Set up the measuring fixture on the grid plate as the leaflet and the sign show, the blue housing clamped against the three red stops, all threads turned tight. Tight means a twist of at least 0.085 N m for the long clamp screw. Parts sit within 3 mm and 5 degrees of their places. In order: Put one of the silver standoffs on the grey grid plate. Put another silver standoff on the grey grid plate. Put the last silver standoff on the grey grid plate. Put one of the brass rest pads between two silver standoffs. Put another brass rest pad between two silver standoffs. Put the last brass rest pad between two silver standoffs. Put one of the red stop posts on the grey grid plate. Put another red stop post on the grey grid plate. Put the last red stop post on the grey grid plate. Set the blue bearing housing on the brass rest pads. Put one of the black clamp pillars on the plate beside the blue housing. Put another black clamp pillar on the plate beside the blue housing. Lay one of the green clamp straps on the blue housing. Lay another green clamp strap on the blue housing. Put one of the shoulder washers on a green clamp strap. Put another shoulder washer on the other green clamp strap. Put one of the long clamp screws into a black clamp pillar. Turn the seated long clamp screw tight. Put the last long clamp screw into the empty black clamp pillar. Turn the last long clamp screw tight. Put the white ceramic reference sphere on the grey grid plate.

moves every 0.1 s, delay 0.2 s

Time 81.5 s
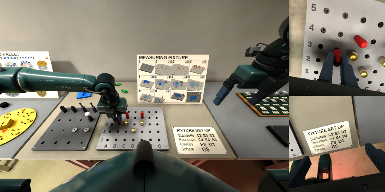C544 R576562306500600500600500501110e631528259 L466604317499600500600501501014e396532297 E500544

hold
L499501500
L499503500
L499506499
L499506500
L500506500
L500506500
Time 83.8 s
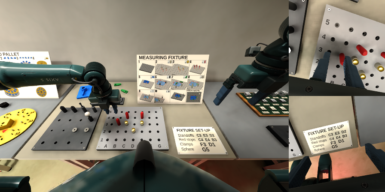C544 R576562306500600500600500501110e631528259 L458594325499600508600500510028e391529293 E500544

L458497540508489502500
L458499539508489502500
L458499539508489502500
L458500539508489503500
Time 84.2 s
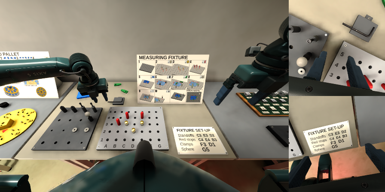C544 R576562306500600500600500501110e631528259 L440592341495598518597500526045e385528286 E500544

L458500539508489503500
L457500539507489503500
L458499539507489504500
L458500539507489504500
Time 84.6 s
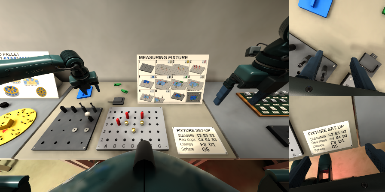C544 R576562306500600500600500501110e631528259 L422592357488596527591500541055e383530284 E500544

L458503539507489504500e508501509
L459506538507490504500
L460510537507490505500
L464517533505492504500
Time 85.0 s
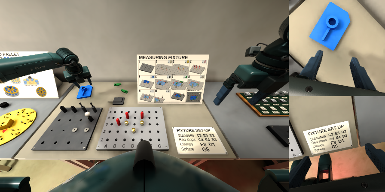C544 R576562306500600500600500501110e631528259 L404592373478592532583500555055e385531287 E500544

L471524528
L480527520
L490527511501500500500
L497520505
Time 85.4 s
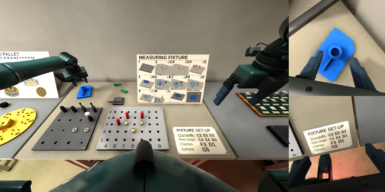C544 R576561306500600500600500501110e631528259 L388601386471589535578501562055e392537295 E500544

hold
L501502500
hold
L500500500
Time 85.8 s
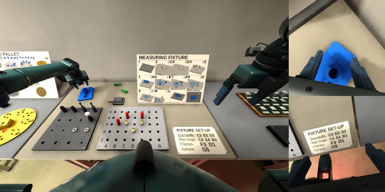C544 R576561306500600500600500501110e631528259 L387606388471589535578500562055e394540296 E500544

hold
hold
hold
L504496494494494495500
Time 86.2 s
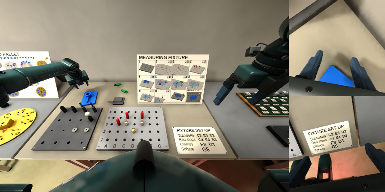C544 R576562306500600500600500501110e631528259 L387606388471589536578500562055e394540296 E500544

L509492488487488489500
L516493482484485484500
L520498478483484482500
L518503480485485482500
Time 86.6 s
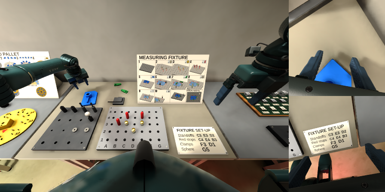C544 R576561306500600500600500501110e631528259 L390604384478595522571500571055e396539298 E500544

L514506485488487485500
L507510492493492492500
L503513497
L501514500
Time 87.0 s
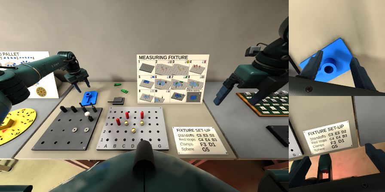C544 R576561306500600500600500501110e631528259 L397606377499600501555500584055e402541302 E500544

L500512500501500500460
L499507500501500500460
L499502500500500500460
L500500500500500500460
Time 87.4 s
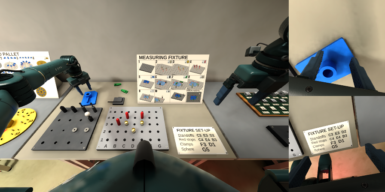C544 R576562306500600500600500501110e631528259 L397611376500600500554500584049e404544302 E500544

L500500500500501500464
hold
L500500500500500500500
hold
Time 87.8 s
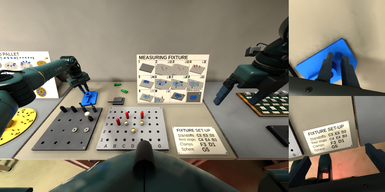C544 R576562306500600500600500501110e631528259 L397611376500600500554500584013e404545302 E500544

L500499500
L500492500500502500500
L500483500500505500500
L501469499500511500500
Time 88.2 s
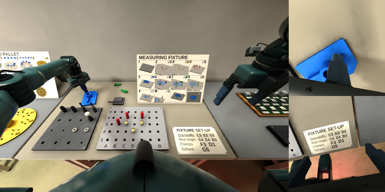C544 R576562306500600500600500501110e631528259 L397611376500600500554500584000e404544302 E500544

L505458497500516500500
L512454491500520500500
L521457484500522500500
L531468477500523500500
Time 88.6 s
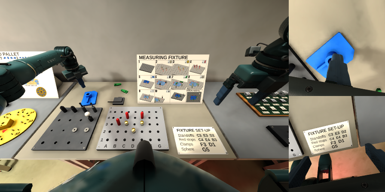C544 R576562306500600500600500501110e631528259 L399597376500600500568500573000e401539301 E500544

L539480472500523500500
L543492469499522500500e486491487
L544497468499522500500
L545500468499523500500
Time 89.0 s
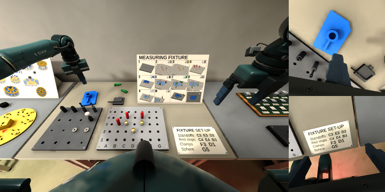C544 R576561306500600500600500501110e631528260 L415585364499600501590500543000e391530293 E500544

L544501468499523500500
L545501468499523499500
L544501468499522499500
L545501468500522500500
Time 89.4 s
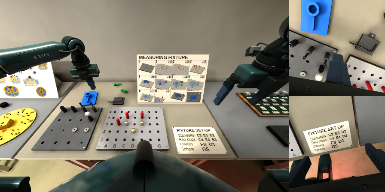C544 R576561306500600500600500501110e631528260 L431584353499600501599501515000e389529291 E500544

L545501469500522500500
L545500469499523499500e512495510
L544500468499523499500
L544500468500523500500
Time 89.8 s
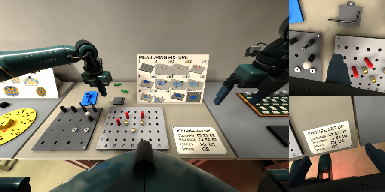C544 R576561306500600500600500501110e631528260 L450585340499600501598501482000e391529292 E500544

L544501468500522500500
L543501469499522500500
L543503469499522500500
L541507471500519500500
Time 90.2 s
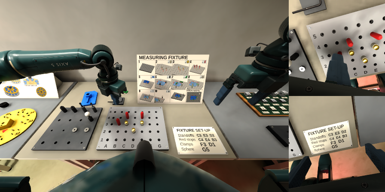C544 R576562306500600500600500501110e631528259 L469585326499600501587501451000e398527298 E500544

L537512474500515499500e529501515
L525517482499508499500
L513518490
L505512496
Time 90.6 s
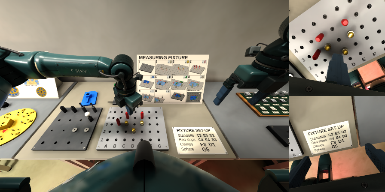C544 R576562306500600500600500501110e631529259 L485589315499600501572501430000e410528305 E500544

hold
hold
hold
L492495506500496500540
L482491513500490500540
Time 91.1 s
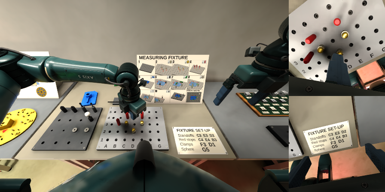C544 R576562306500600500600500501110e631529259 L487593313500600500571500430000e413530307 E500544

L470491521500484500540
L461494527500480500540
L456497531500477500540
L456498531500477500500
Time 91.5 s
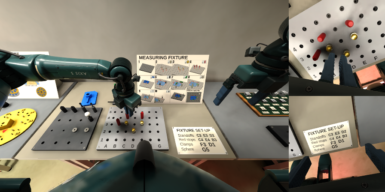C544 R576562306500600500600500501110e631529259 L481590318500600500580500440016e407529304 E500544

L455499531500477500500
L455500530500477501500
L455500530500477501500e485499487
L456500531500477500500e487498488
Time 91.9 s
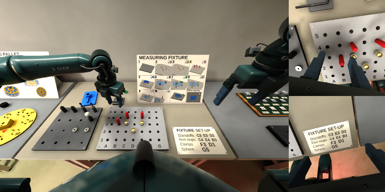C544 R576562306500600500600500501110e631529259 L462589331500600500595500470052e395530296 E500544

L456500532501477500500
L455500532501477501500
L455501531500477501500
L455502531500477500500
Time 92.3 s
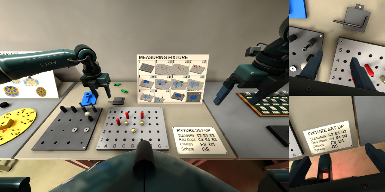C544 R576561306500600500600500501110e631528259 L440589346500600500600500507056e389530291 E500544

L456505531500477500500
L457508531501477500500
L460513529501481500500
L463518526501485501500
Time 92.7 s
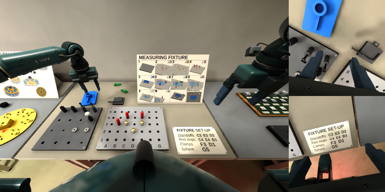C544 R576561306500600500600500501110e631528259 L423590357500600500593500537056e388532291 E500544

L470527521500491501500
L478532517
L488531510
L496524505501501500500
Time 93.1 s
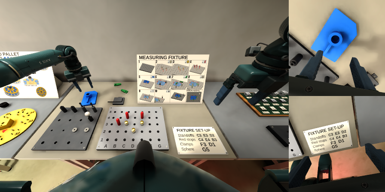C544 R576561306500600500600500501110e631528260 L407597367500600500582500557056e392536294 E500544

L499514502
L500505501
hold
hold
